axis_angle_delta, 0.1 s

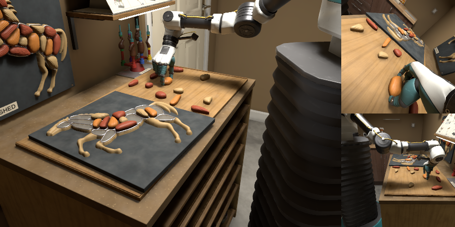R 436 -487 28, 0 0 -100, 48 88 0, 40, tips 15 8 124, 15 83 125, 6 44 72, -10 40 64, -21 39 57. Base. Camera 442 635 471, -2 -88 -47, -100 3 -1

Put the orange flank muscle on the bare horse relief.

position: 0.0 -0.1 0.6; gripper: 2.5; thumb: 0.1 1.3 -0.1; index: 0.1 -1.2 -0.1; middle: 0.0 0.0 -0.3; ring: 0.0 0.0 -0.2; little: 0.1 0.1 -0.2
base: 0.0 0.0 0.0
